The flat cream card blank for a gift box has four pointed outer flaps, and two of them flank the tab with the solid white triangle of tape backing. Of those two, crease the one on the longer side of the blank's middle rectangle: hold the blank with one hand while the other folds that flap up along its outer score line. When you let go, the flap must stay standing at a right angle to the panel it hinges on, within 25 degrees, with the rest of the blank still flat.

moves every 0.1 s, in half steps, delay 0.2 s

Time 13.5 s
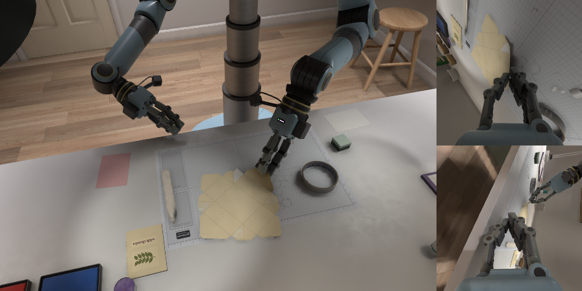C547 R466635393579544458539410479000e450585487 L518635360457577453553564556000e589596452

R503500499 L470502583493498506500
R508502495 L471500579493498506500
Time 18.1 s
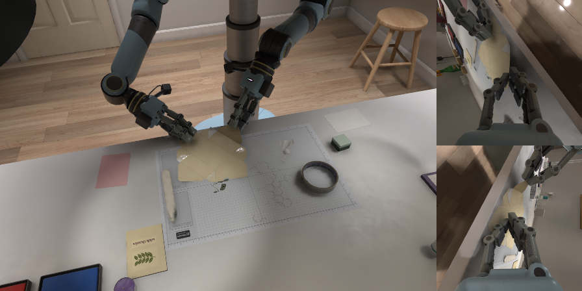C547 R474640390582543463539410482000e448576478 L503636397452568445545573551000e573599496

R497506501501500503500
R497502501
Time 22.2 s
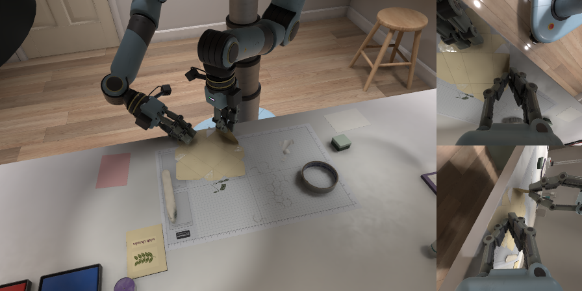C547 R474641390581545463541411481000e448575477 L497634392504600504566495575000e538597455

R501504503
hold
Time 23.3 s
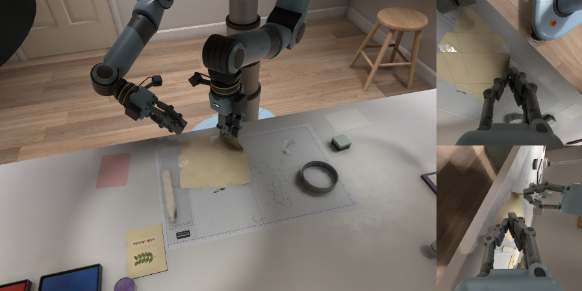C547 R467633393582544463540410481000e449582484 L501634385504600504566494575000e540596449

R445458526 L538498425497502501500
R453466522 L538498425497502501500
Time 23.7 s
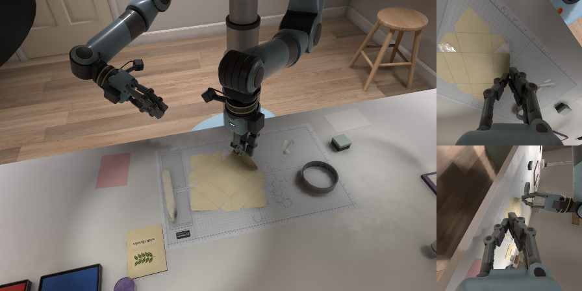C547 R455624399581544462540410481000e446586490 L509634369504600504568495574000e547592435

R489490506 L537498428498502499500
R497498503 L535498432498502499500
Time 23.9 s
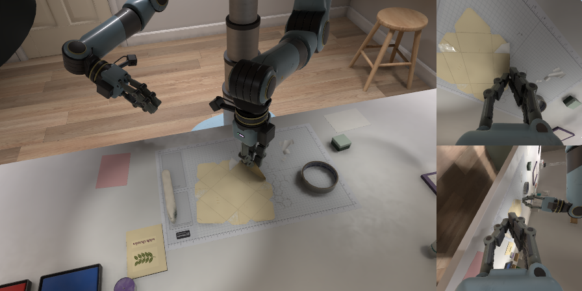C547 R452622400582544463540410481000e444586491 L513634361503600504569495573000e550589428

L529498443
L524500454498502499500
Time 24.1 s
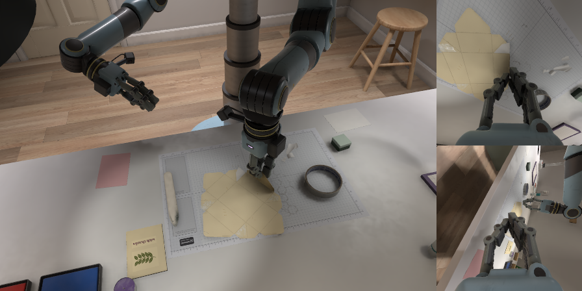C547 R451621401582544463540410481000e443586491 L517634353503600504569494572000e552585422

L518500466498502499500
L511502478
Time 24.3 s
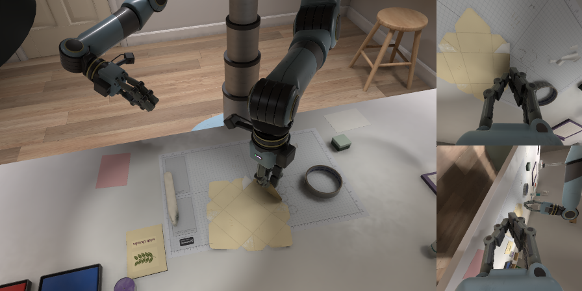C547 R451621401582544463540410482000e443586491 L520634347503600504569495572000e552582417

L504500489
L503500499
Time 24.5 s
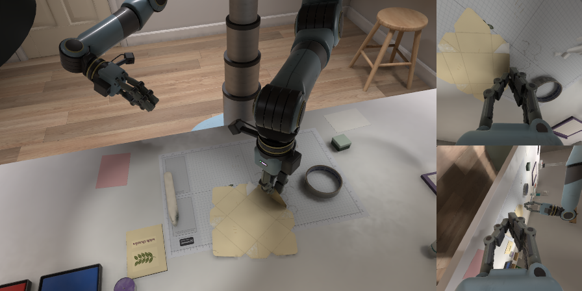C547 R451621401582544463540410482000e443586491 L521634344504600504570495571000e552579415

hold
hold
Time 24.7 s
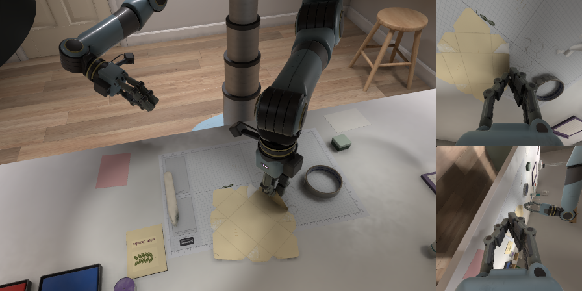C547 R451621401582544463540410482000e443586491 L522634343504600504570495571000e552578414

R500498500500500500540 L500500500500500500534
L500498500
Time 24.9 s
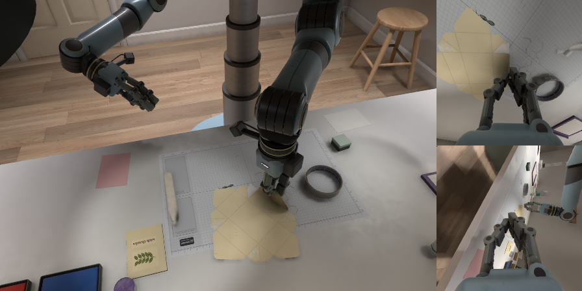C547 R451621401582544463540410482000e443586491 L522634343504600503570495571000e552578414

L500496500
L500494500
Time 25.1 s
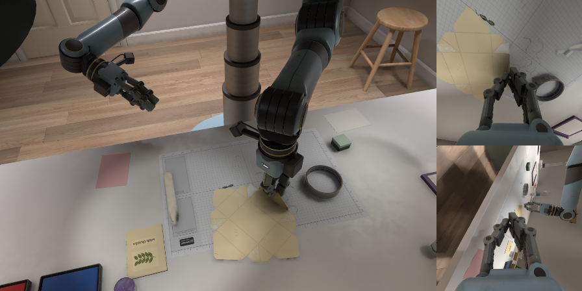C547 R451621401582544463540410482004e443586491 L522634343504600503570495571004e552578414

L500484500
L499470502
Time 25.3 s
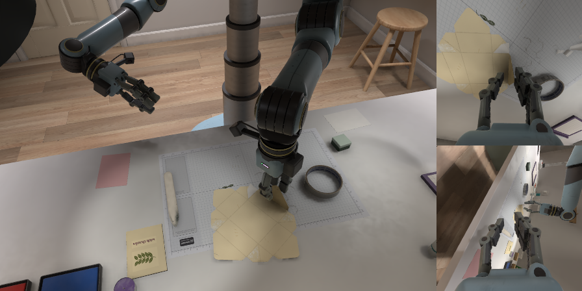C547 R451621401582544463540410482023e442586491 L522634343504600503570495571024e552578414

L499448502
L500430500
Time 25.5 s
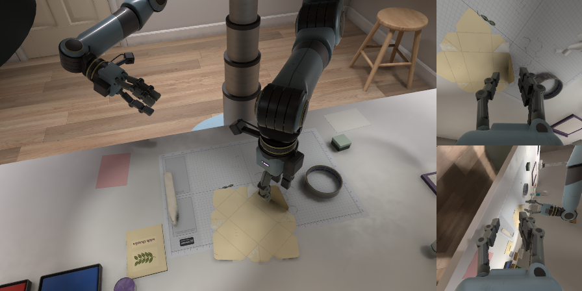C547 R451621401582544463540410482040e443586491 L522632343504600503570495571040e552578414

L500418500
R499500502 L500420500
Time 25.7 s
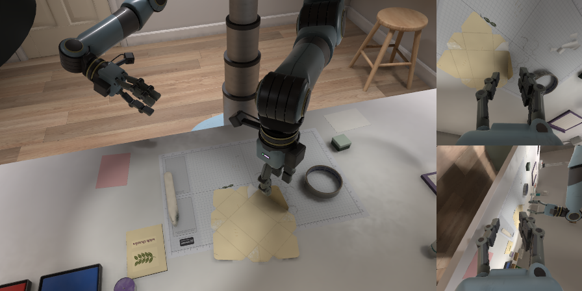C547 R451621401582544463540410482040e443586491 L522625343504600503570495571040e553578413

L500436500
L500458500
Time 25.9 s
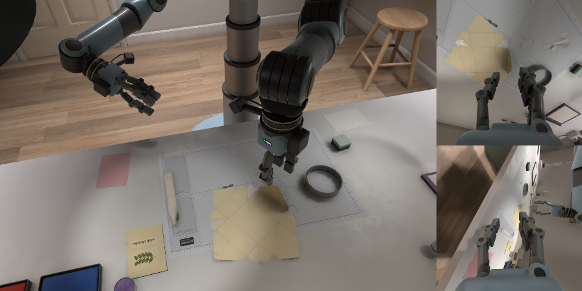C547 R451621401582544463540410482040e442586491 L522617343504600503570495571040e553577412

L500478500
hold
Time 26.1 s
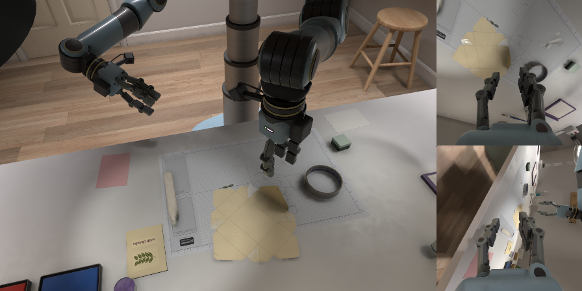C547 R451621401582544463540410482040e442586491 L522611343504600503570495571040e553575411

hold
hold
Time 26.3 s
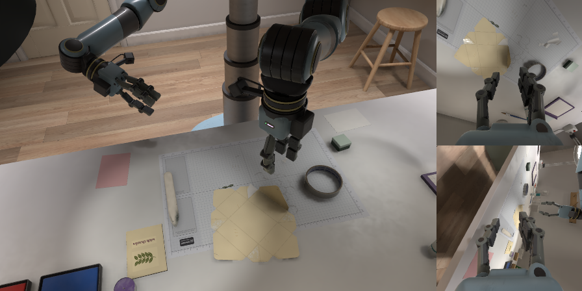C547 R451621401582544463540410482040e442586491 L522609343504600503570495571040e553575410

hold
hold
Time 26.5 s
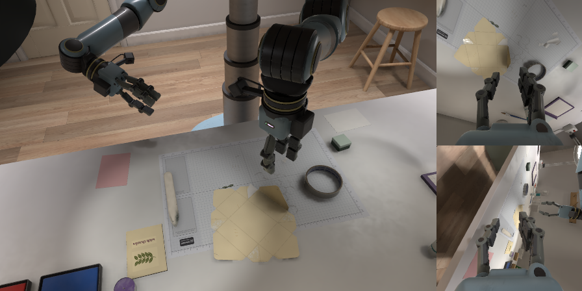C547 R451621401582544463540410482040e442586491 L522609343504600503570495571040e553574410

hold
hold
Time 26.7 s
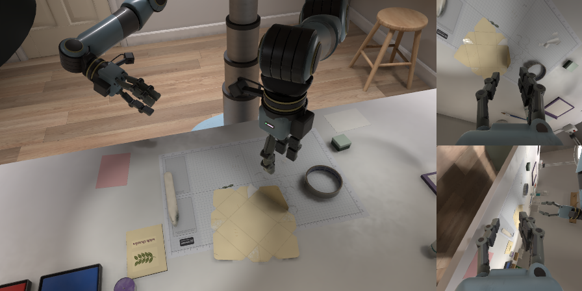C547 R451621401582544463540410482040e442586491 L522609343504600503570495571040e553574410

hold
hold
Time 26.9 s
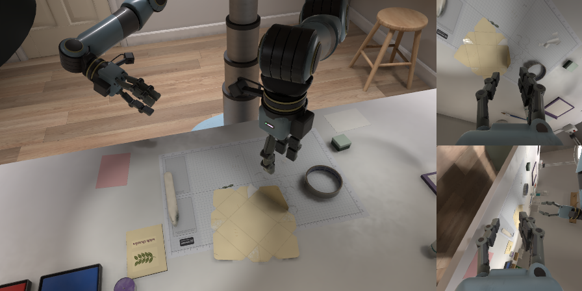C547 R451621401582544463540410482040e442586491 L522609343504600503570495571040e553574410

hold
hold
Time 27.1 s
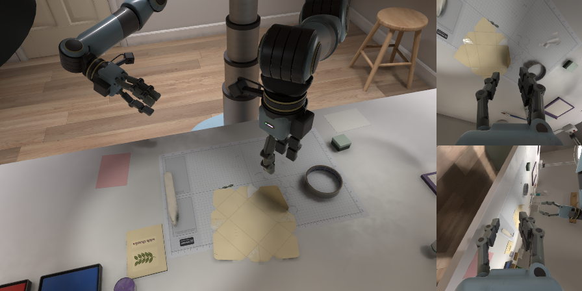C547 R451621401582544463540410482040e442586491 L522609343504600503570495571040e553574410

done
